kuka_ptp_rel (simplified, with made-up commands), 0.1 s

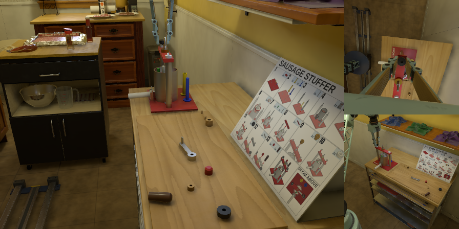R joints -27 41 75 0 64 119, 834 416 1124, 0 0 -100, 100 -3 0, 28. Torso joints 147. Base. Camera 656 -946 1378, 14 90 -41, 99 -16 -1

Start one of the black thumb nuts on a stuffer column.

PTP_REL {A1 0.02, A2 0.05, A3 -0.09, A4 0.04, A5 0.11, A6 8.50}
GRIP(0.0)
